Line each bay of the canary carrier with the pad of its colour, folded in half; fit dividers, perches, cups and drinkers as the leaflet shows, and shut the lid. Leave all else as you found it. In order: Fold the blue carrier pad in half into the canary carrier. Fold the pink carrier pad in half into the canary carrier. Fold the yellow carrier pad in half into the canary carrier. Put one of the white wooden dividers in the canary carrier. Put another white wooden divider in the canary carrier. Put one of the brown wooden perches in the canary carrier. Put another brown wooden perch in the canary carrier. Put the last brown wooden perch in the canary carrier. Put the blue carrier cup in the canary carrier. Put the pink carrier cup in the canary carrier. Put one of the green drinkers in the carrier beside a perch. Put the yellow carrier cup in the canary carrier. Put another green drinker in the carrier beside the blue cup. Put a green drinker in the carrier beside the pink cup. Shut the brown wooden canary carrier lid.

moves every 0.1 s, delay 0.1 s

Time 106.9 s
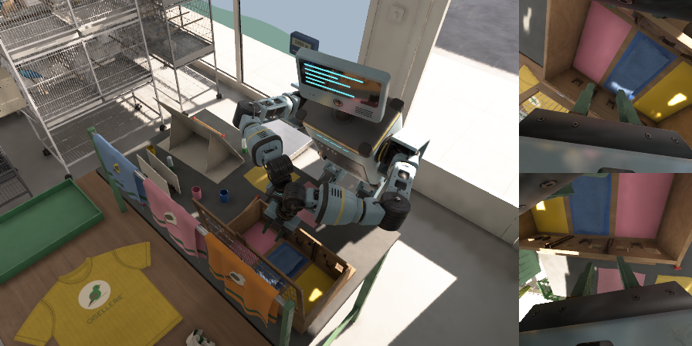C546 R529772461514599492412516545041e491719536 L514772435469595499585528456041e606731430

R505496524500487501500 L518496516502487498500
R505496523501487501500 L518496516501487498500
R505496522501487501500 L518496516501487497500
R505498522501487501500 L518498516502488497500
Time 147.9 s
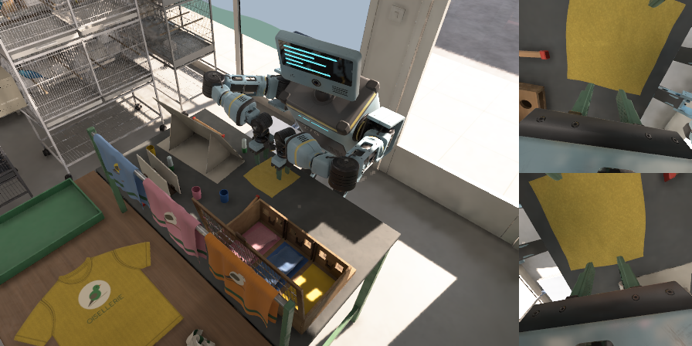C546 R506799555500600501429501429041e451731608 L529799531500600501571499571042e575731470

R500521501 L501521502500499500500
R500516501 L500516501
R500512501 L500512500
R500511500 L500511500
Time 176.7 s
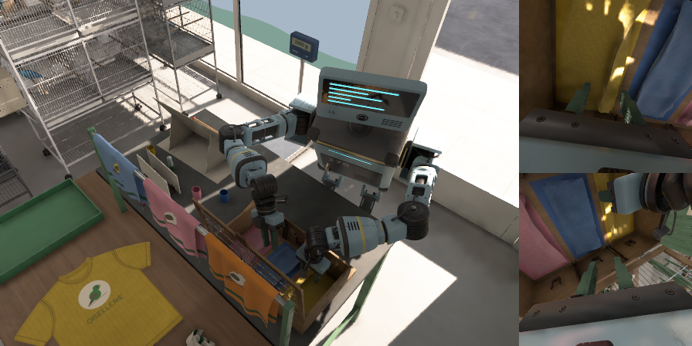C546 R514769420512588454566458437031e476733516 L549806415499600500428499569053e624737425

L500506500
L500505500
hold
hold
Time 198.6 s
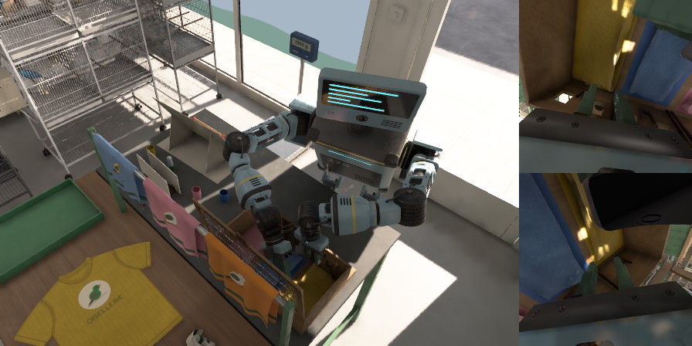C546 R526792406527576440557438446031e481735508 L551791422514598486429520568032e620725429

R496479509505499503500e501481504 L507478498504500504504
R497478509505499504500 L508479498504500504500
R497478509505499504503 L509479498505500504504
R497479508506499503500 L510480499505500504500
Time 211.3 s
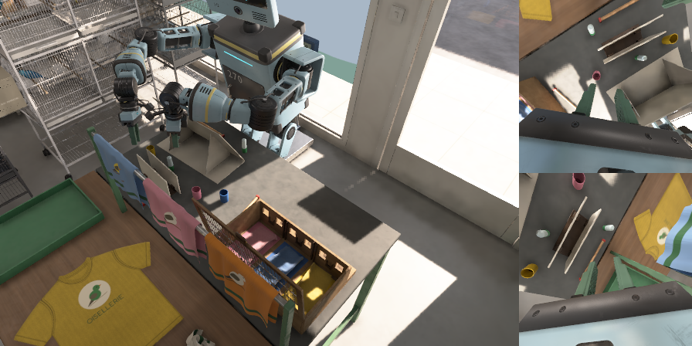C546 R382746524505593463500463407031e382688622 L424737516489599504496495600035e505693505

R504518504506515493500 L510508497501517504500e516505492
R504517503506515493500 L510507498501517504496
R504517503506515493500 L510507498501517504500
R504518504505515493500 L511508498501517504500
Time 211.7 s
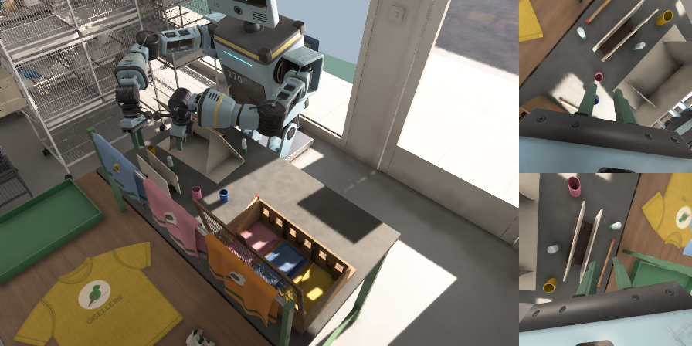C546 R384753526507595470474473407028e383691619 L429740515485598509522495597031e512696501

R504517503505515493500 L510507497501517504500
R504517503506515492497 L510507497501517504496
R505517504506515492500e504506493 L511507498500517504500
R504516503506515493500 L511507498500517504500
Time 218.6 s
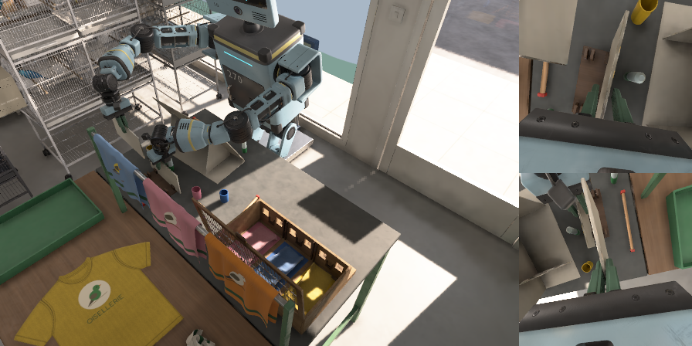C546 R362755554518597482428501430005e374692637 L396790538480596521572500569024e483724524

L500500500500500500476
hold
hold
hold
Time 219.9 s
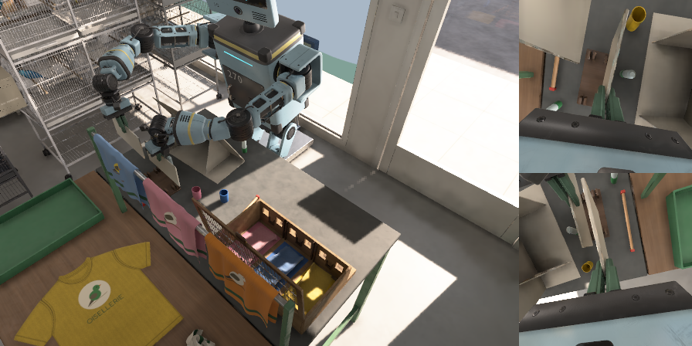C546 R362755554519597482428501430005e374692637 L397776536480596521572500570005e485718520

L520482485e519489481
L521483484e520489481
L521484485e520491483
L521485485
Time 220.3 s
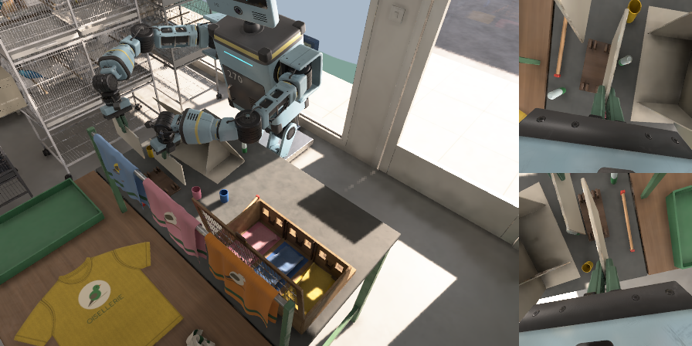C546 R362755554519597482428501430005e374692637 L406768530480596521572500570005e493714512

L521483485
L521484484
L521484484
L521484485
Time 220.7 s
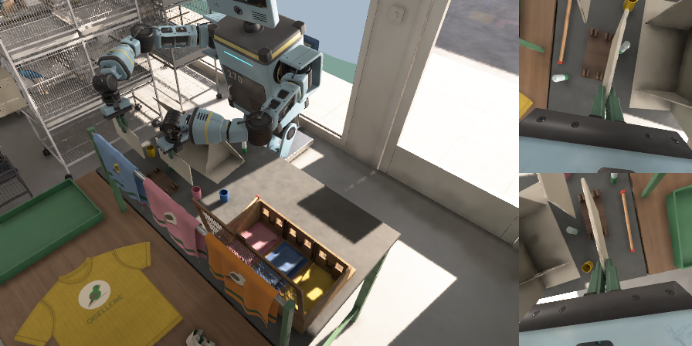C546 R362755554519597482428501430005e374692637 L415761523479596521572500570005e502711506

L520484485
L516487488
L511492492
L505496496
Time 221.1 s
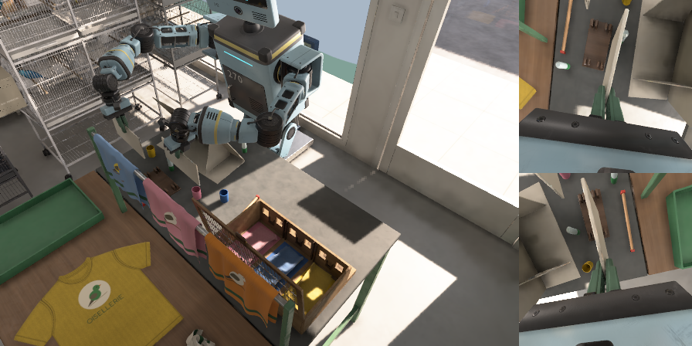C546 R362755554519597482428501430005e374692637 L423755517480596521572500570005e511708502

hold
L500499500
hold
hold
B500502500
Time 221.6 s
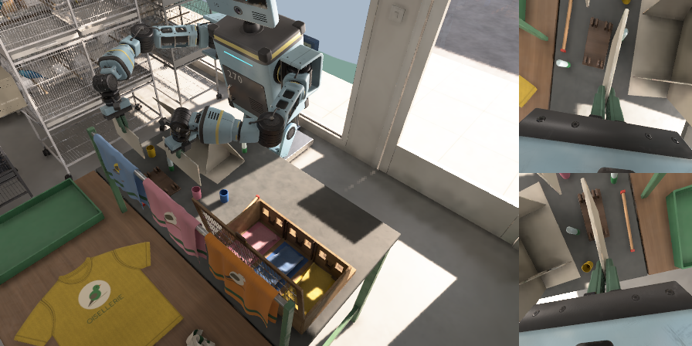C546 R362755554519597482428501430005e374692637 L424755517480596521572500569005e512708501

B500504500
B500507500
B499509500
R501499500 B499512500
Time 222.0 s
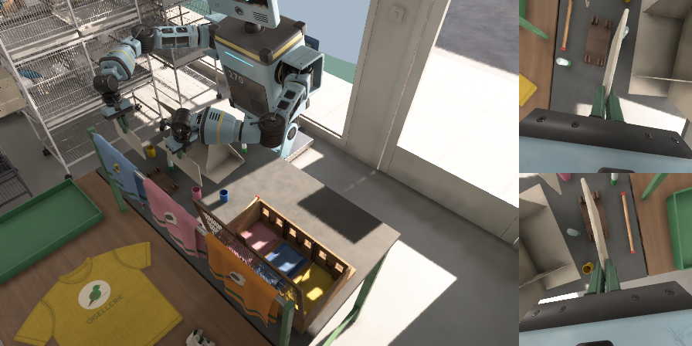C546 R364755552519597482428501430005e375692636 L426755515480596521572500570005e513708500

B499515500
B500517500
B499520500
B499522500
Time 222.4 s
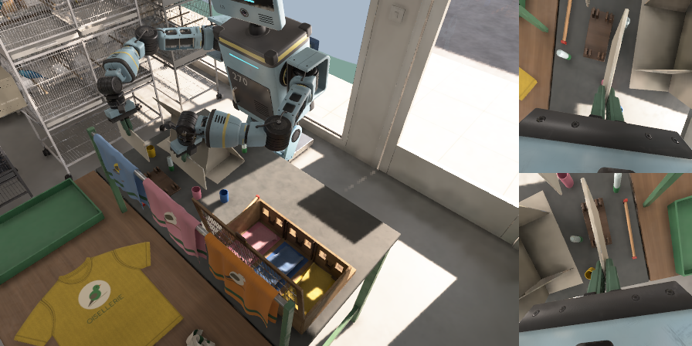C546 R369755548519597482428501430005e380692632 L431755511480596521572500570005e518708496

B499525500
B499527500
B499528501
B499530501
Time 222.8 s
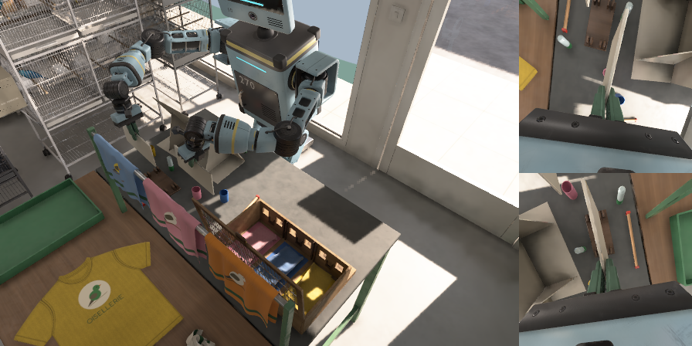C546 R378755541519597482428501430005e388692625 L439755503480596521572500570005e526708489

B498532500
B498533500
B498535500
B499536500
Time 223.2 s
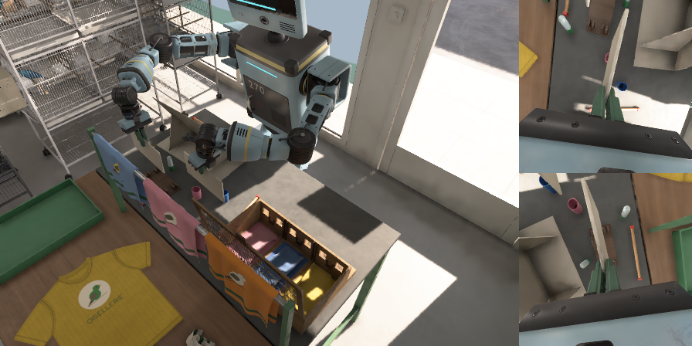C546 R388755531519597482429501430005e399692616 L450755494480596521572500570005e537708480

B499537500
B498538500
R500500500 B498538500
B498539500
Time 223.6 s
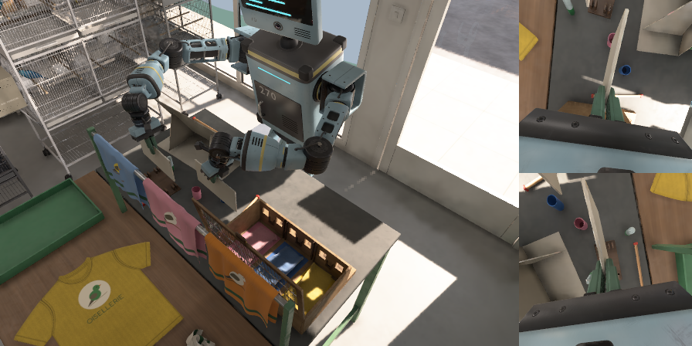C546 R401755520519597482429501430005e411692605 L463755483480596521572500570005e549708469

B498539501
B499539501
B499538500
B498538500
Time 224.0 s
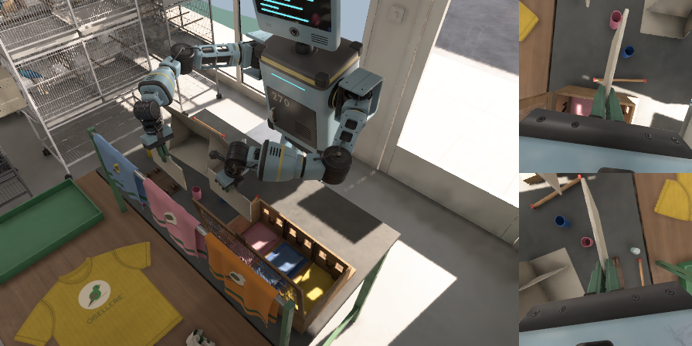C546 R414755508519597482429501430005e424692593 L476755471480596521572500570005e562708457

B498538500
B498538500
B498537500
B499535500
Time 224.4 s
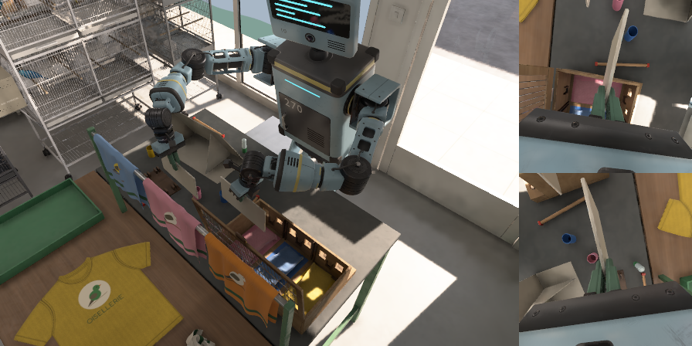C546 R427755497519597482429501430005e437692582 L489755460480596521572500570005e575708446

B499534500
L499500501 B499533500
B498531500
B498529501
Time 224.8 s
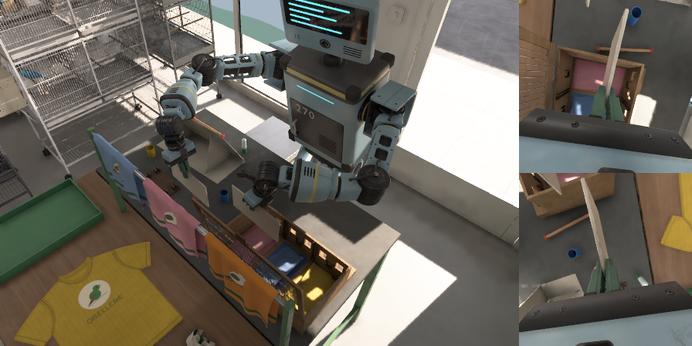C546 R438755487519597482429501430005e448692572 L500755450480596521572500570005e586708436

B499527501
B499526500
B499523500
B499521500
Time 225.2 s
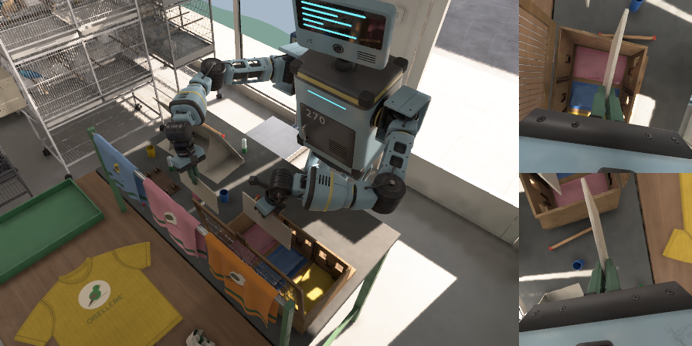C546 R447755479519597482429501430005e457692563 L509755443480596521572500570005e596708428

B499518500
B499516500
B500513500
B500510500
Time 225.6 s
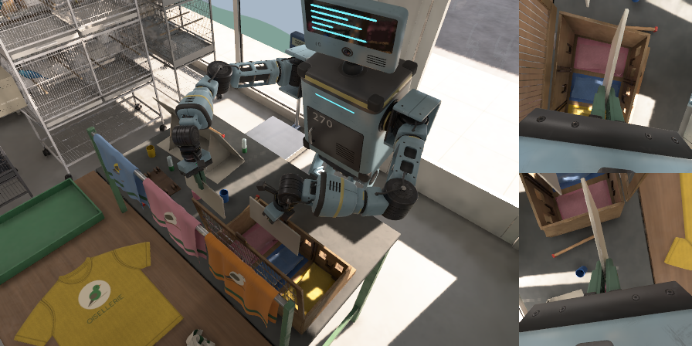C546 R452755475519597482429501430005e464692558 L514755438480596521572500570005e602708423

B500508500
B500505500
B500503500
hold
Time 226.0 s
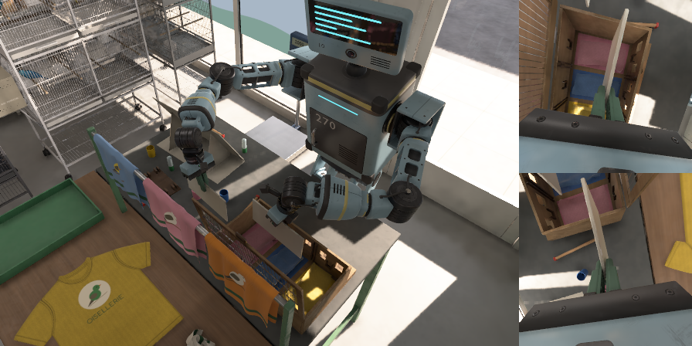C546 R455755472519597482429501430005e466692555 L517755435480596521572500570005e605708420

hold
R502500500 L501500498500496500500
R504500499 L503499496500492500500
R506499498 L505499494500488500500
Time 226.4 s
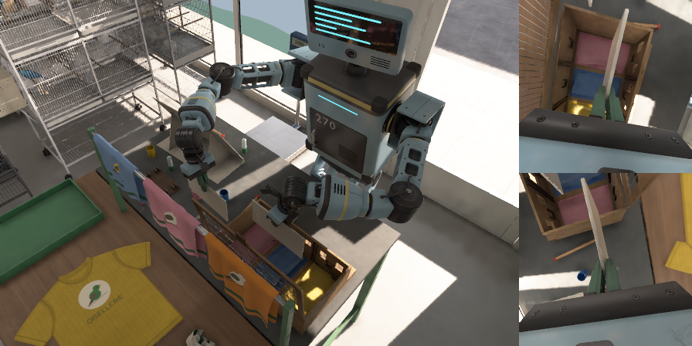C546 R456755472519597482429501430005e467692555 L517755435479596520569500573005e606708420

R508499497 L506499493500485500500
R508499497 L506500492500484500500
R508500497 L506500492500484500500
R508500497 L506499492500484500500
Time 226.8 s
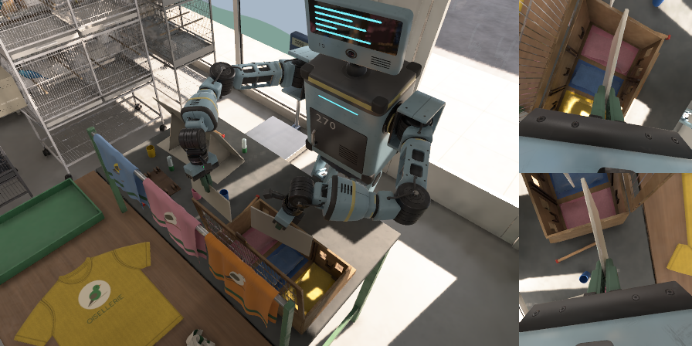C546 R459755471519597483429501430005e467691555 L520755431475596515551500586005e610708418

R508500498 L506499492500484500500
R508499498 L506499492500484500500
R508499498 L507500492500483500500
R508500497500499500500 L507499492500484500500e509495497
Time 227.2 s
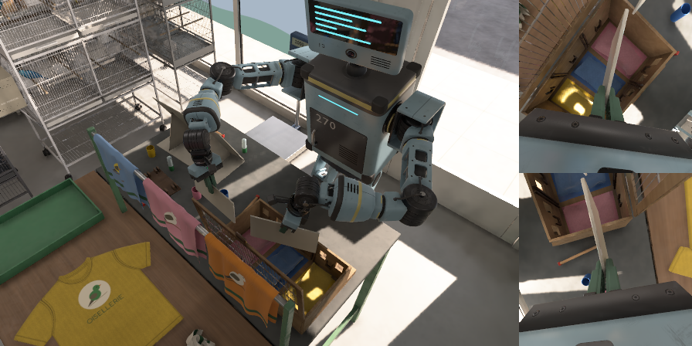C546 R463755470518597482429501430005e467691555 L523754428472596508528500596005e614708417

R508500497 L507499492500484500500
R508499498 L506499492500484500500
R508499498 L506500492500484500500
R508500498 L506501492500484500500
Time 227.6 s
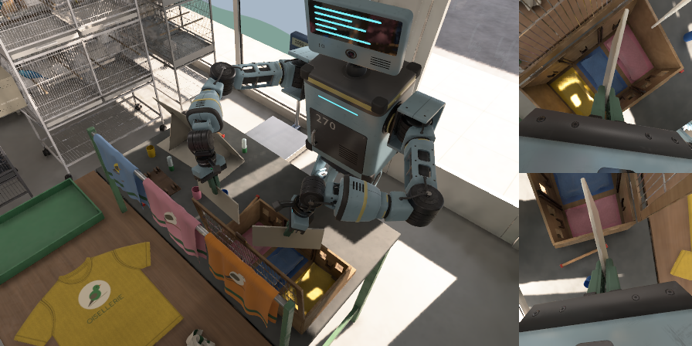C546 R466755469518597483429501429005e467691554 L525754425471596501503500600005e618707416

R508500497 L506501492500484500500
R507500497 L505501492500484500500
R507500497e502496497 L505501492500484500500
R508500498 L505502493500484500500
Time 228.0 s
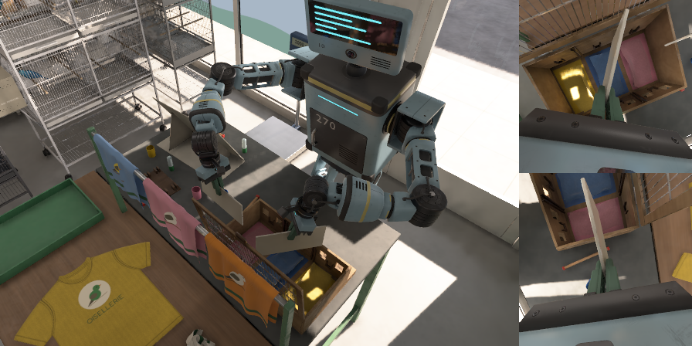C546 R469755467519597483429501429005e467690553 L528755421471596494478500598005e620707415

R509499498 L505502493499484500500
R508500498 L505502493500484500500
R508500497 L505501493500484500500
R508500497 L505502492500484500500e500497500
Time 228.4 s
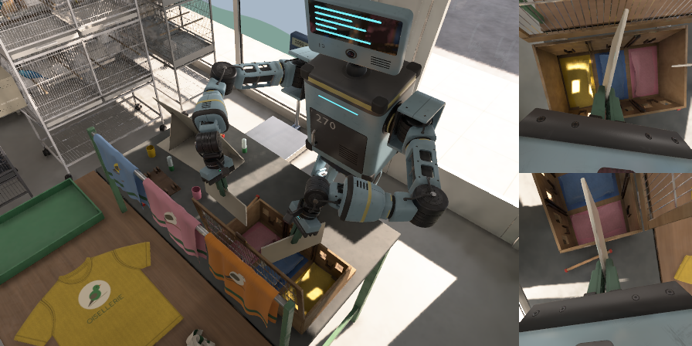C546 R473755467518597483429501429005e468689552 L530755418473596487455500589005e621707415

R508500497 L506502493500484500500
R508499498 L506501493500484500500
R508500498500499500500 L505502493500484500500
R506500498 L503506495500488500500
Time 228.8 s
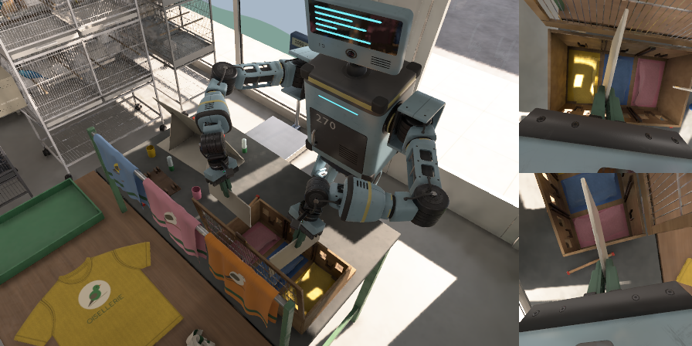C546 R477755465519597483429501429005e469689551 L533756415478596481434500575005e621706415

R504500498 L502509497500494500500
hold
L501502500500499500500
hold
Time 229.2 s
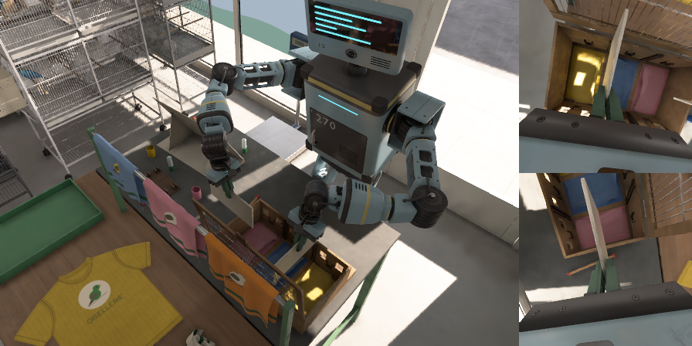C546 R478755465519597483430501429005e469689551 L533759413479596479428500569005e621708415

hold
R501499499500504500500
R502498497499508499500
R503498495498511499500
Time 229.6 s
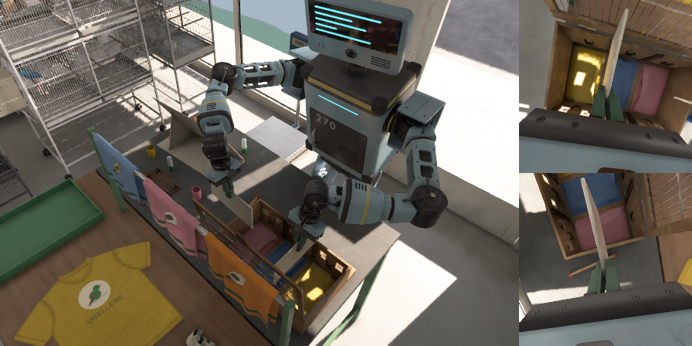C546 R478755465518597482428501430005e469689551 L533759413480596479428500569005e621708415

R504497494497514498500e500494502
R504497493497515498500
R504497493497515499500
R504498494497515499500
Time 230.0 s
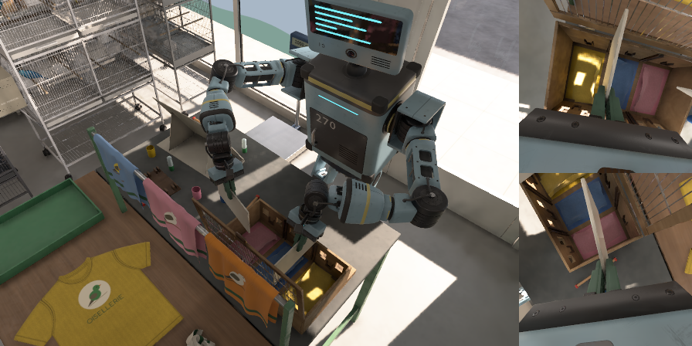C546 R480754462516595474414500448005e469687552 L533759413479596479428500569005e621708415

R504496494497515498500
R503497493497515498500
R503498493497515499500e503491498
R503498495498512499500
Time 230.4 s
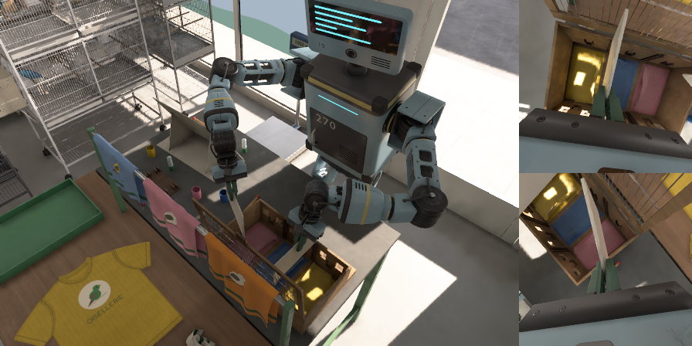C546 R481753459511594467405500470005e469685552 L533759413480596479428500569005e621708415

R502497497499508499500
hold
hold
hold
L499499498
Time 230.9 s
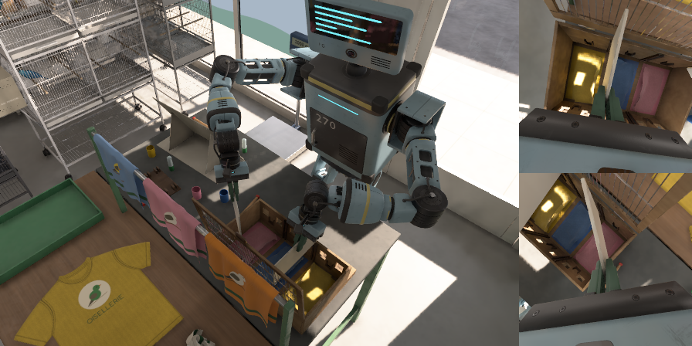C546 R482752457508593465402501479005e470682552 L533759413480596479428500569005e621708415

L499500496
L499502496
L500504498
L500505500499500500500
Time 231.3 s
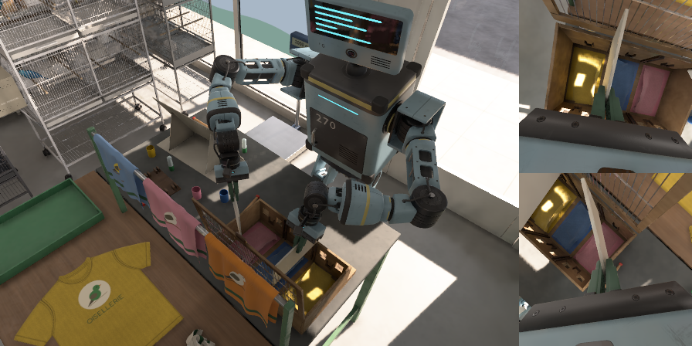C546 R482752457508593465402501479005e470682552 L533760412479596479428500569005e621708415

L500505500
L500506500
L500506500
L500506501
